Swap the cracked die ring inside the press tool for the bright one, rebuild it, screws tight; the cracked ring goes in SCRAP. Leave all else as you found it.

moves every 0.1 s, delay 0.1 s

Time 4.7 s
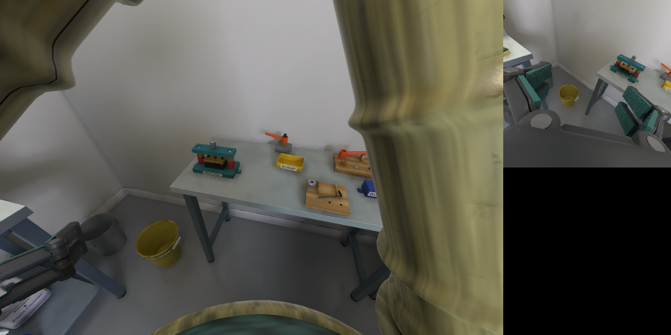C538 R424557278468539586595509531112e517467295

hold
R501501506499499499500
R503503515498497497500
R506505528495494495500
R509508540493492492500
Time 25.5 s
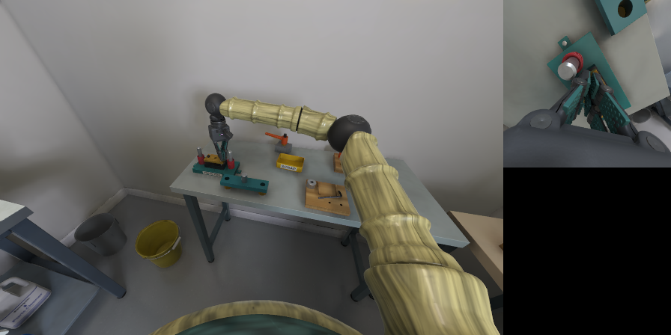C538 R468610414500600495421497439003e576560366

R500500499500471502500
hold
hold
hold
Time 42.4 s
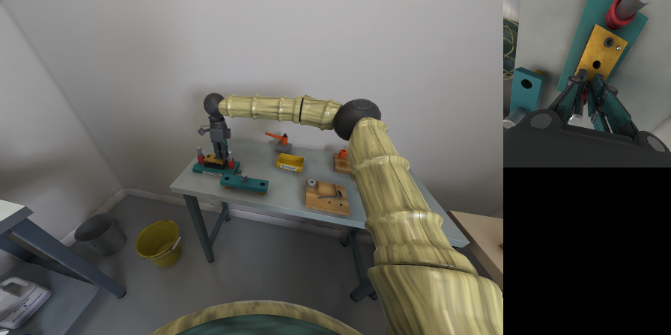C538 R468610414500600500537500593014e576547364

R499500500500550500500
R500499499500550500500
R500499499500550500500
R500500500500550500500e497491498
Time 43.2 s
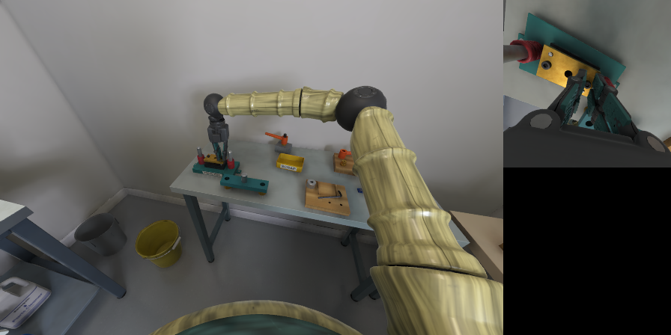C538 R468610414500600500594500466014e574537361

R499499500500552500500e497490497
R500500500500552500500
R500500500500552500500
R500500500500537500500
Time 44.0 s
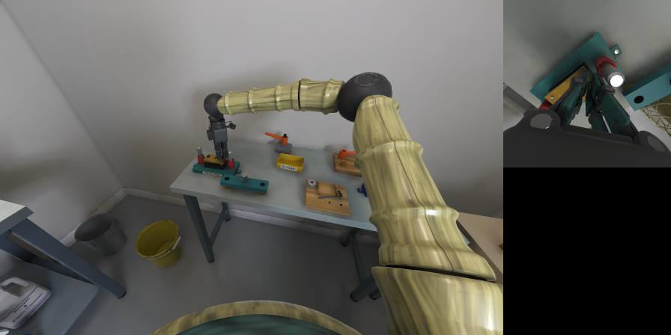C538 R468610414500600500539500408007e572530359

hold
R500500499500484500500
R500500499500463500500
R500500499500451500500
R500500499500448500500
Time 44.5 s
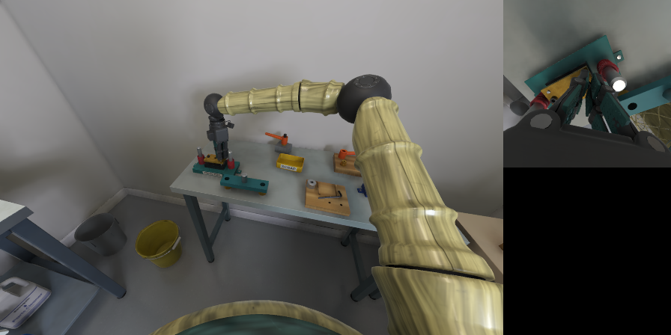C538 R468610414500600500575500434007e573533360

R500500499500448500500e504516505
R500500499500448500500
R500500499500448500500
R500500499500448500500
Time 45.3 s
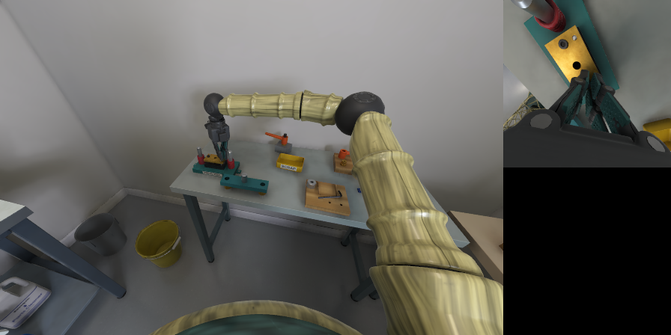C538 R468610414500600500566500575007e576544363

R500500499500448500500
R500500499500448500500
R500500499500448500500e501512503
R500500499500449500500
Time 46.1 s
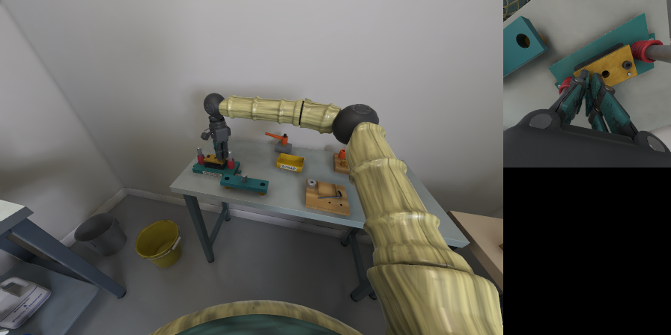C538 R468610414500600501430500572007e577551365

R500500499500449500500
R500500499500448500500
R500500499500448500500
R500500500500449500500e500510502
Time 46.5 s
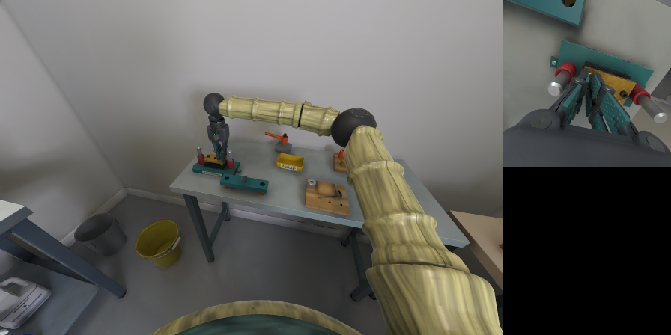C538 R468609414500600500400500501007e577554365

R500500500500449500500
R500500500500460500507
R500500499500481499500
hold
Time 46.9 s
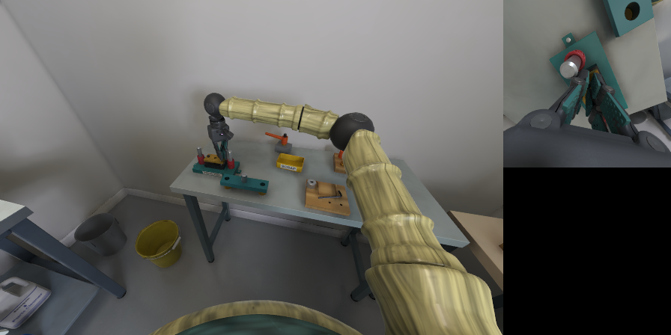C538 R468609414500600500420500440014e577557366

hold
hold
hold
hold
hold
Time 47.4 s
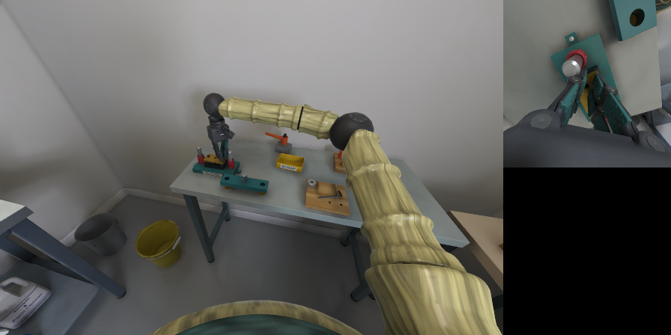C538 R468609414500600500420501440014e577557366

R500500501
hold
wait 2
R499495500500501500500
R496491500500503500500
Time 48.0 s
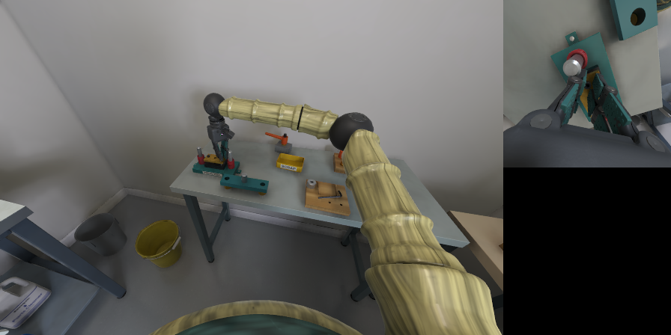C538 R467608415500600500419500441014e577557366

R489492502500508500500
R482497504500514500500
R479500505500518500500
R478500505500519500500
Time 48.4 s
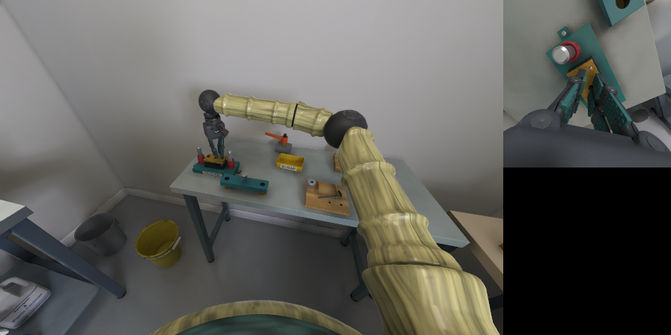C538 R460607416501600500408500461014e570555366

R478499504500518500500
R479500504501517500500
R482500504501515501500
R486500503500516501500
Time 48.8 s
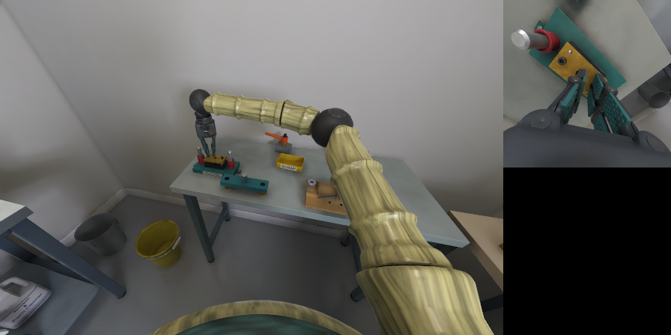C538 R452607418500600500402500482014e560554367

R493500502500528500500e492500500
R497501500501542500500e497498500
R500501499501549500500
R501501499501551500500
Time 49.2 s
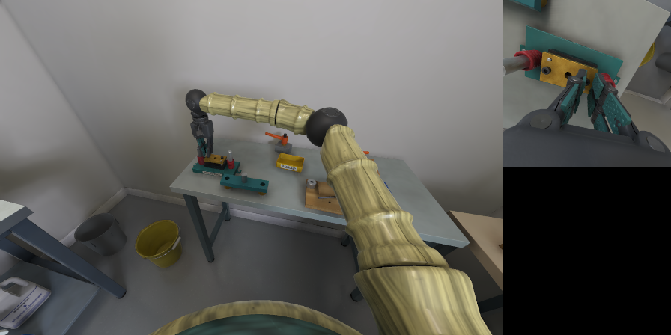C538 R450607418500600501407500538014e558553367

R500501500501551501500
R500501500501550501500
R500501499501550501500
R499501499501550501500
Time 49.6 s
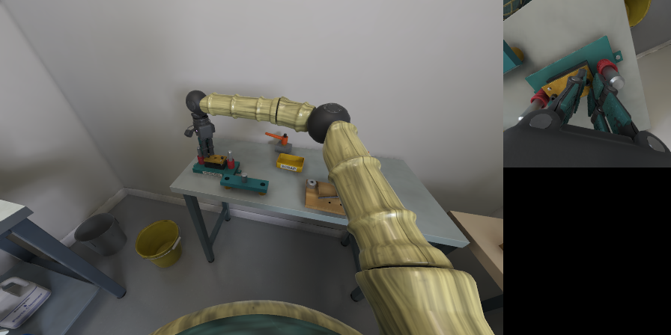C538 R450608418500600502460498592014e558549366

R500501500500551501500e499495499
R500500500500550501500
R500501500501550501500
R500501499501550501500
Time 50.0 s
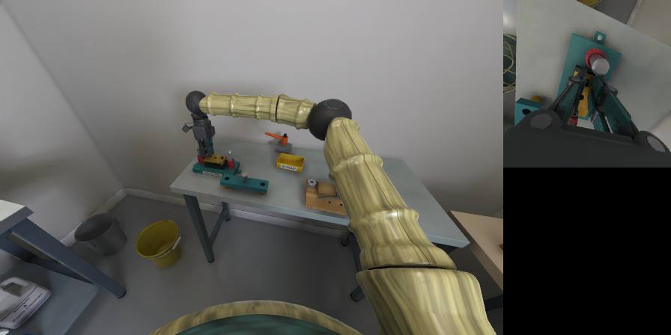C538 R450609418500600502535498594014e558546365

R500501499501550501500
R500501500501551501500
R500500500501551502500e500493498
R500501500501550502500
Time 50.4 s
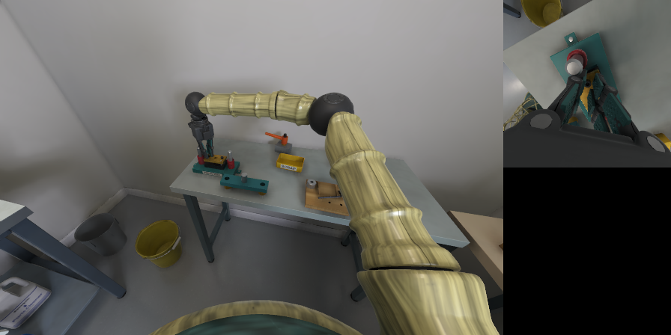C538 R450609418501600503591498542014e557542364

R500501501501550502500
R499501500501550501500
R500500499501551501500
R500501499501550502500
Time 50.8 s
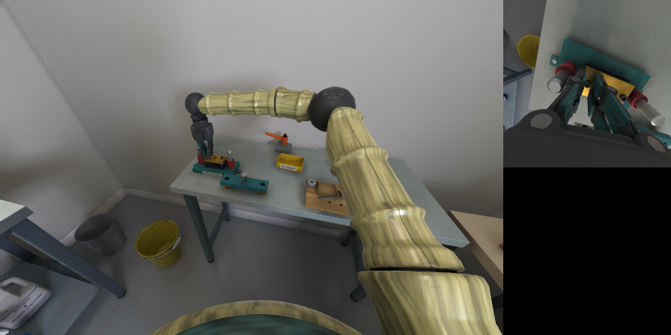C538 R450610418502600504594500467014e556538363

R500501499501550503500
R500501500501550502500e497491497
R499501500501550502500
R499501500501547502500
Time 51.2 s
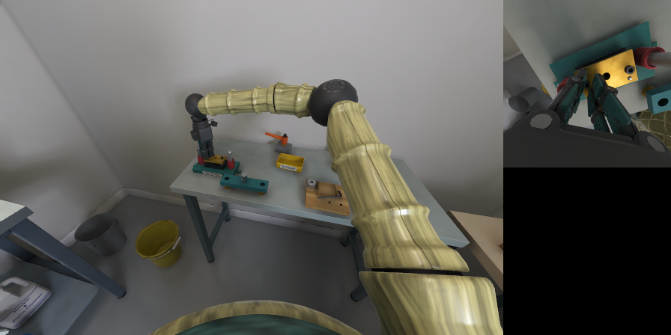C538 R450611418501600505545504411014e554533361

R500500500501529501500
R500500500
R500501500500501500500
hold
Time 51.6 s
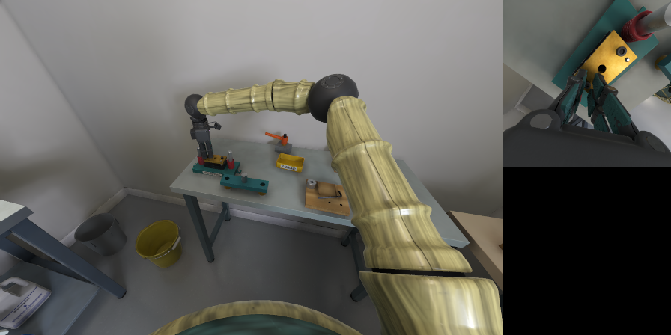C538 R450611418501600505521505402014e554531361

R500500500500500500493
hold
hold
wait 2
R500500499
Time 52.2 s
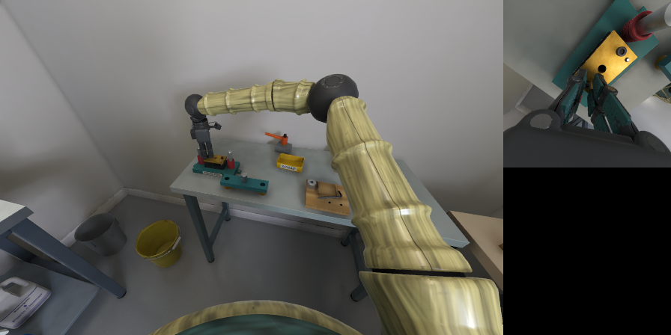C538 R450611418502600505521505402005e554531361

hold
hold
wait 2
R500500499499479499500
R500500500499457498500
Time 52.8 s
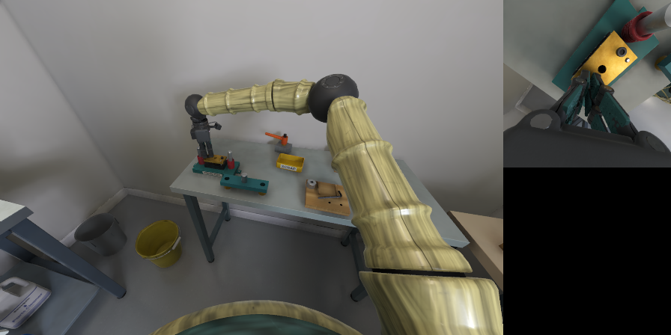C538 R450611418502600505533504406005e554532361

R500500500499449498500
R500500500499449498500
R500500500499449497500
R500500499500449497500
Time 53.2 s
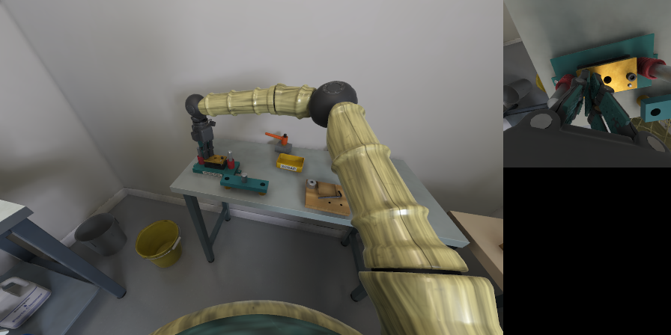C538 R450611418501600505590501456004e556537363

R500500499500450498500
R500500499499450497500e502513504
R500500500499449497500
R500500499499449498500
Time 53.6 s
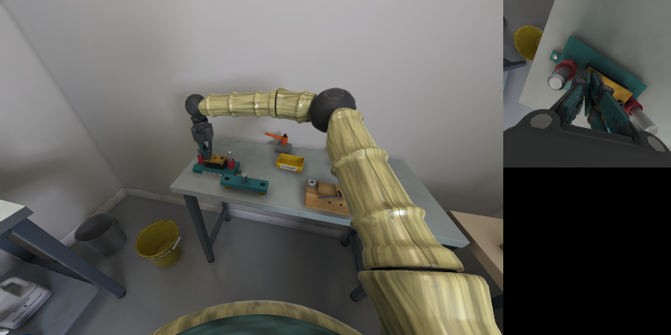C538 R450610418502600505598497521004e557542364

R500500499499449498500
R500500500499449497500
R500500499499450497500
R500500499499450497500
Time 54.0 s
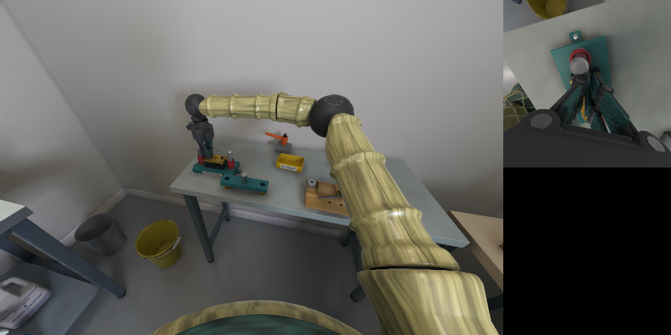C538 R450610418501600505554495584004e558545365

R500500499499450497500
R500500499499450497500
R500500499499450497500
R500500499499449497500e501510502
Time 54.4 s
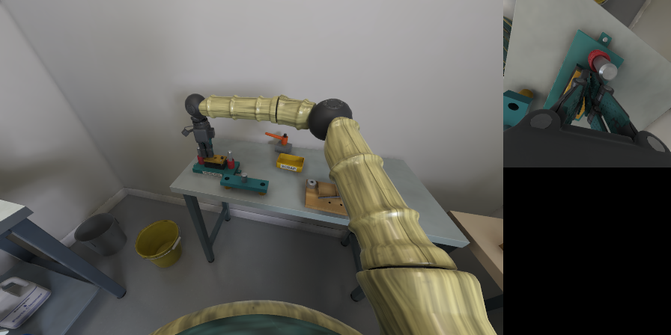C538 R450610418501600505481495598004e558548366

R500500499499449497500
R500500499499449497500
R500500499499449497500
R500500499499449497500
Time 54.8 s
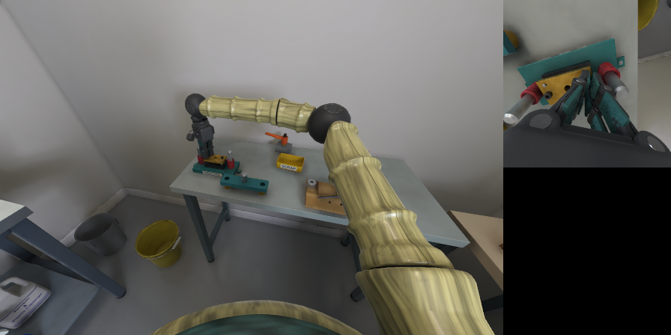C538 R450610418501600505412499548004e559551366

R500500499499450497500
R500500499499450497500
R500500499499449497500
R500500499500449497500
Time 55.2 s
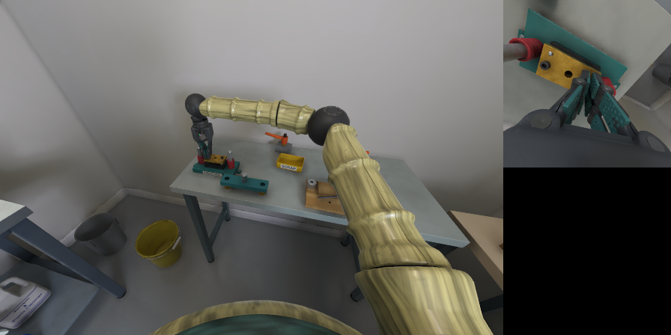C538 R450610418501600505402502483004e559553367

R500500499500450497500e500508502
R500500499499453497500
R500500499499471498500
hold
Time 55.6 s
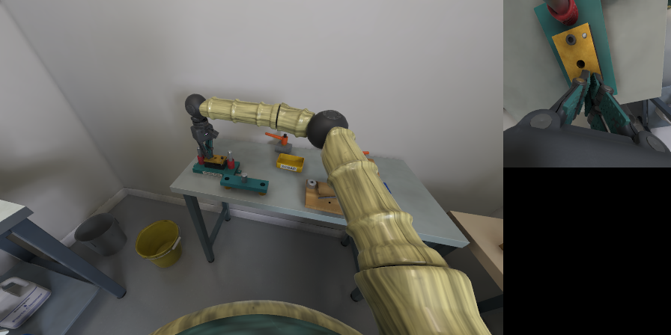C538 R450610418501600505437505423004e559556367

R500500499500499500500
hold
R500500499499500500508
hold
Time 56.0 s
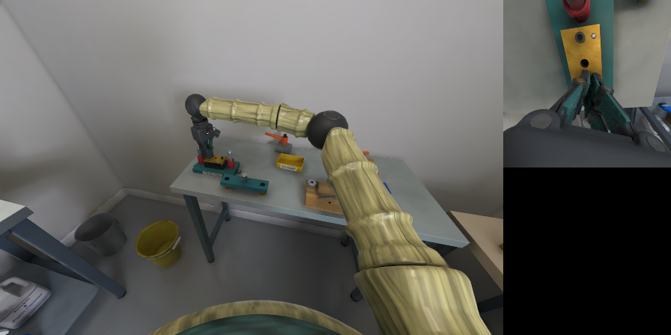C538 R450610418501600505440505420004e559556367

hold
hold
hold
hold
R499499500501521501500
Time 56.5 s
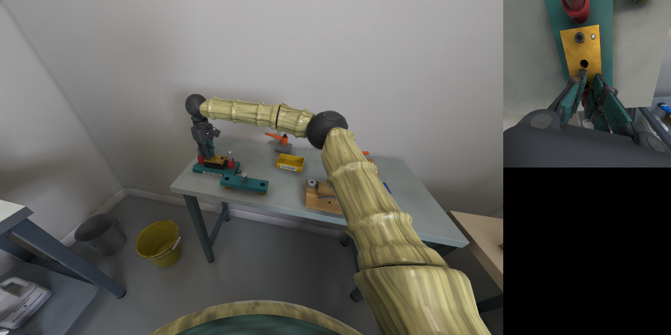C538 R450611418501600505440504420014e559556367

R499499500501543502500
R500499500500550502500
R500499501500550503500
R500499500501550503500
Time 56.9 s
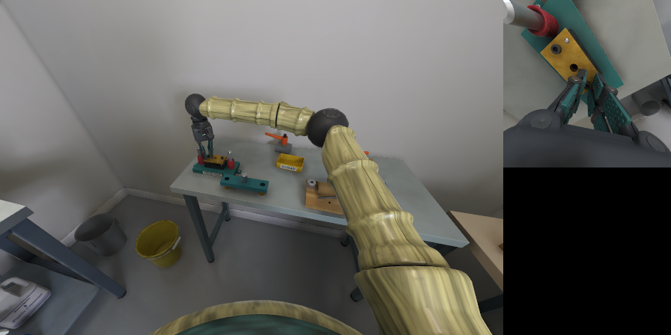C538 R450610418501600505402502479014e559554367

R500500499500550502500
R500500500500550502500e499498499
R499500501501550502500
R500499500501550503500
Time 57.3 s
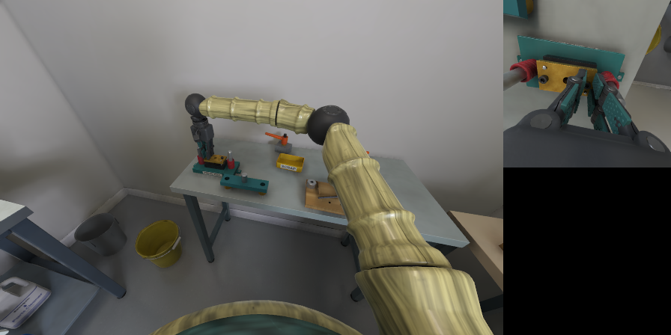C538 R450610418501600505420498560014e558551366

R500498499500550503500
R501500499500550502500
R500501500500550502500
R499500500501550502500
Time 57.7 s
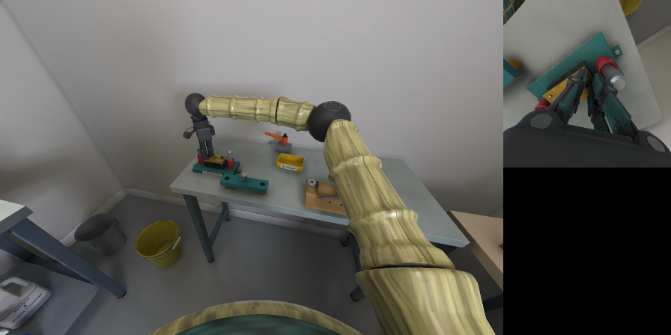C538 R450610418501600504475496597014e558548366

R500499500501550502500
R500499500500550503500e501496499
R500500500500550503500
R501500500500550502500
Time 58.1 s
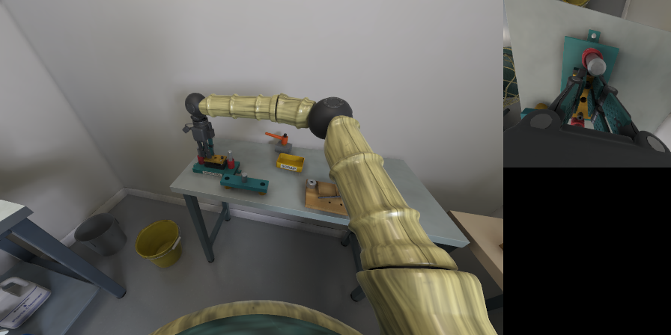C538 R450610418501600504549496587014e558545365

R500499500501550502500
R499499500501550502500
R500500500500551502500
R500500500500550502500
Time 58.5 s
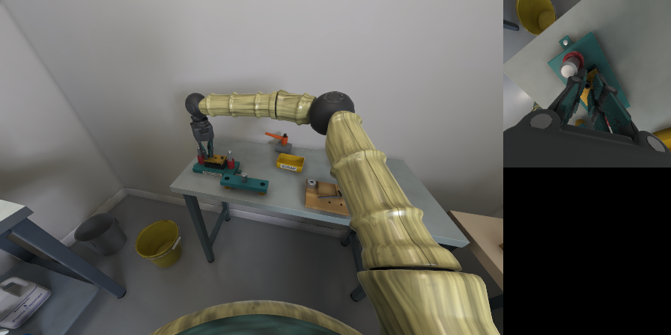C538 R450610418501600504598498519014e557541364

R500500500500550502500e498493498
R500499499500550502500
R500501500500551502500
R499500500500552502500
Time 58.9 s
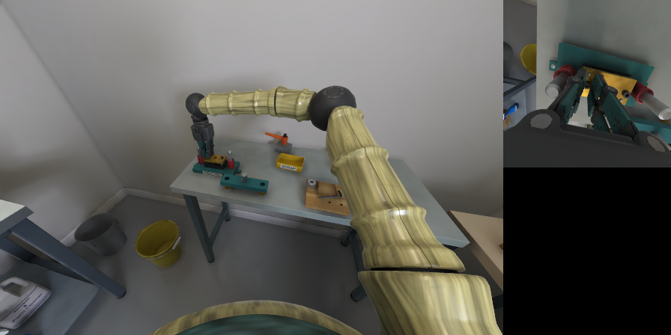C538 R450610418501600503589501454014e556537363

R500500500501552501500
R500500499501550501500
R500500500500532501500
R500499500500512501500
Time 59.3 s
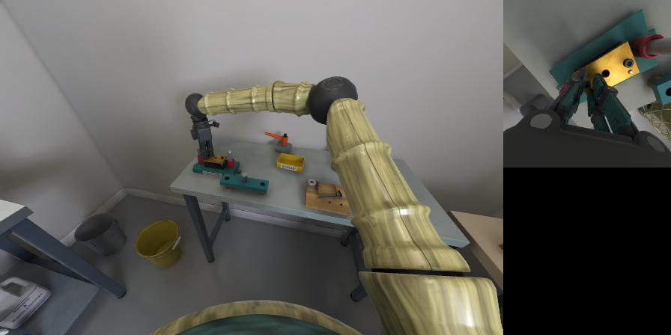C538 R450610418501600503540503409014e554532361

hold
R500500500500500500494
hold
hold
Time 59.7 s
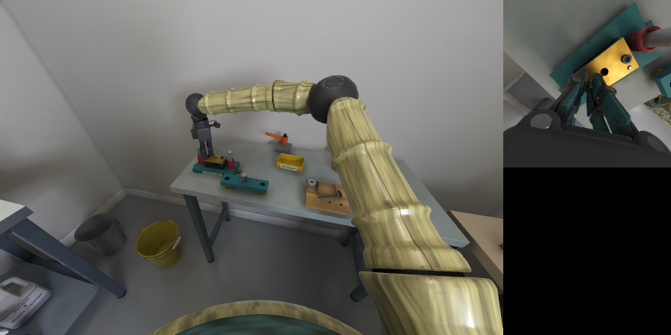C538 R450610418501600503538503408006e554532361

hold
R500500500500497500500
R500500500500480499500
R500499500500459499500e504514506
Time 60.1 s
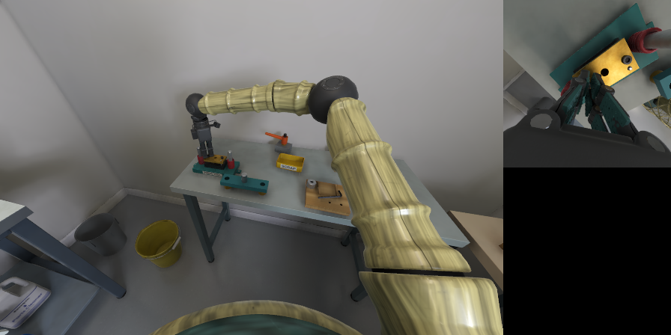C538 R450610418501600503550503413006e554533361

R500500500499450498500
R500500500499450498500
R500500500500450499500
R500500500500450499500
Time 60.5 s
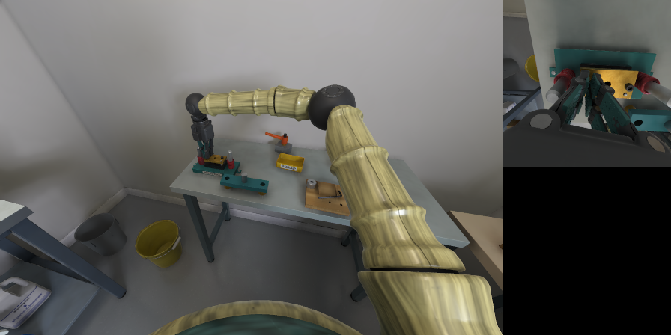C538 R450610418501600503598500481006e556539363

R500500500499450498500
R500500500500450498500
R500500500500450499500
R500500500499449498500
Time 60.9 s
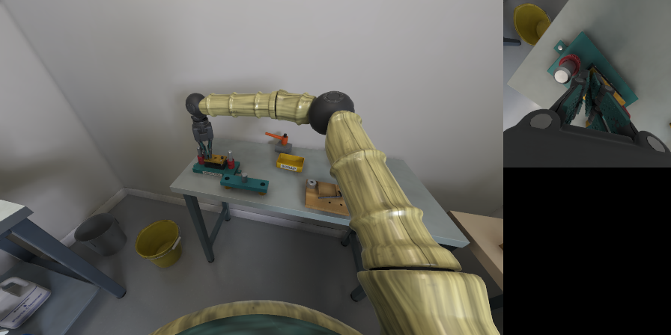C538 R450610418501600503589498546006e557543364

R500500500499450498500
R500500500500450498500
R500500500500450499500
R500500500499450499500
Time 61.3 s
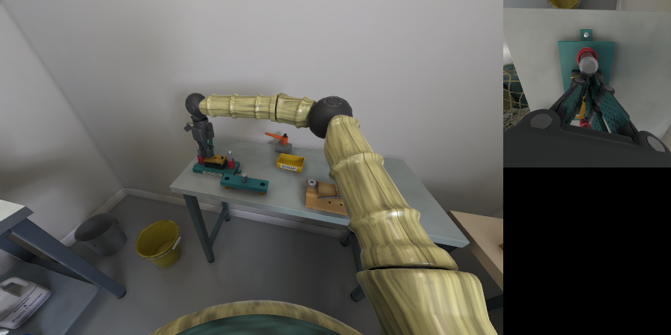C538 R450610419501600503531496595006e558546365

R500500500499450498500e502511502
R500500500500450498500
R500500500500450498500
R500500500500450498500
